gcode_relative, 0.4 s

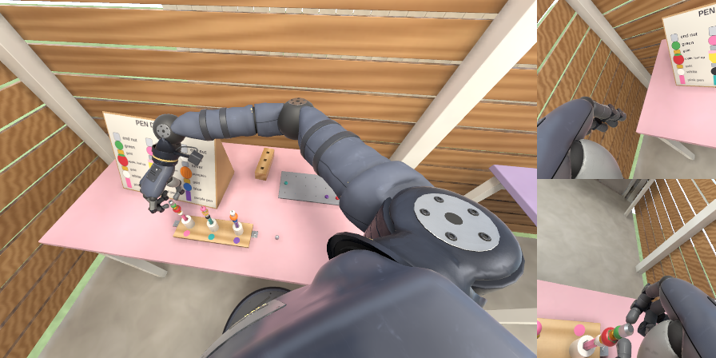R 501 42 159, 0 0 -100, -37 93 0, 9, tips 17 30 106, 18 64 108, 6 44 74, -10 41 66, -21 39 59. L 445 353 442, 0 0 -100, -100 0 0, 96, tips 15 12 123, 21 -106 124, 4 -106 125, -13 -107 122, -28 -104 102. Base. Head -34 52. Camera 113 -43 625, 51 -35 -79, -56 -83 0

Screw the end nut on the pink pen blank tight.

T1 G91 G1 X-2.3 Y2.9 Z-0.2 A-0.1 B0.5 C44.0 S8.9
